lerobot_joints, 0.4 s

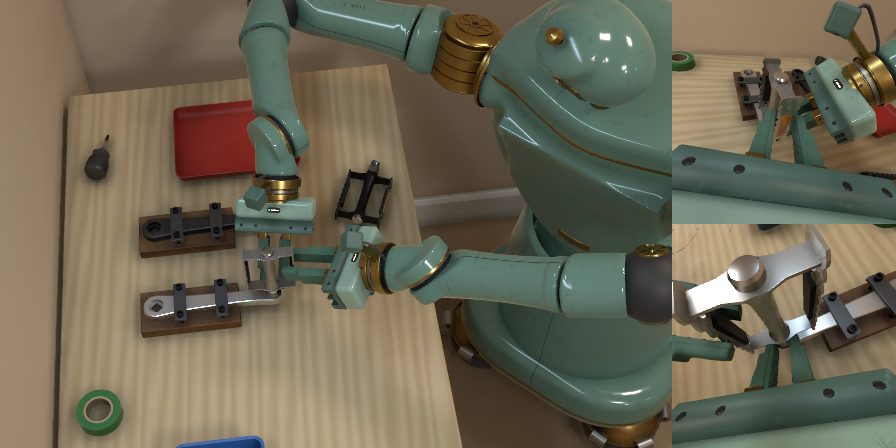R joints 131 74 -102 121 99 -57 33, 613 -267 843, 58 38 -72, 55 -83 1, 15. L joints 140 -1 -117 88 19 -6 106, 601 -230 902, 30 -88 -38, -95 -33 1, 22. Torso joints 83. Camera 1229 377 2216, -44 -37 -81, -62 78 -2
{"right_j1.pos": 130.6, "right_j2.pos": 74.4, "right_j3.pos": -101.6, "right_j4.pos": 121.4, "right_j5.pos": 98.8, "right_j6.pos": -57.1, "right_j7.pos": 32.7, "right_grip.pos": 13, "left_j1.pos": 140.0, "left_j2.pos": -1.1, "left_j3.pos": -116.7, "left_j4.pos": 87.7, "left_j5.pos": 18.5, "left_j6.pos": -5.8, "left_j7.pos": 106.4, "left_grip.pos": 20, "t1.pos": 83.4}

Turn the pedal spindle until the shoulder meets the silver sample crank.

{"right_j1.pos": 134.0, "right_j2.pos": 62.4, "right_j3.pos": -105.3, "right_j4.pos": 130.8, "right_j5.pos": 79.9, "right_j6.pos": -86.2, "right_j7.pos": 101.7, "right_grip.pos": 7, "left_j1.pos": 134.8, "left_j2.pos": -1.6, "left_j3.pos": -117.0, "left_j4.pos": 71.7, "left_j5.pos": 6.5, "left_j6.pos": 24.5, "left_j7.pos": 93.5, "left_grip.pos": 18, "t1.pos": 82.9}
